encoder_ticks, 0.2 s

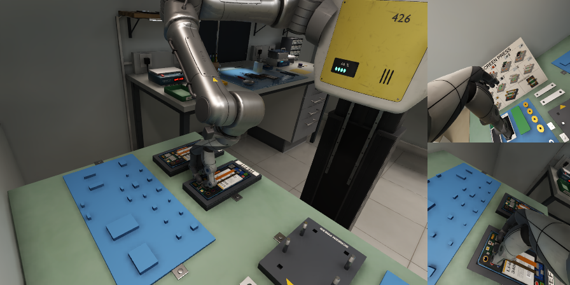R joints 85 41 -104 101 -106 80 -2, 530 -148 822, 17 23 -96, -3 -97 -24, 3, tips 17 35 122, 19 61 121, 7 47 80, -11 44 71. L joints 53 77 -36 132 64 -85 64, 588 307 1112, 0 0 -100, -100 0 0, 104, tips 9 10 133, 25 -112 135, 7 -113 135, -11 -113 131. Torso joints 724. Base. Camera 849 219 1229, -60 -63 -50, -75 65 7
3014,2509,863,3193,845,2962,2021,3,17,35,122,19,61,121,7,47,80,-11,44,71,2651,2923,1633,3545,2775,1080,2775,104,9,10,133,25,-112,135,7,-113,135,-11,-113,131,724,0,0,2048

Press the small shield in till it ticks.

3003,2506,861,3184,841,2951,2017,10,17,35,122,16,74,128,7,47,80,-11,44,71,2653,2920,1632,3542,2776,1078,2774,104,9,10,133,25,-112,135,7,-113,135,-11,-113,131,723,0,0,2048
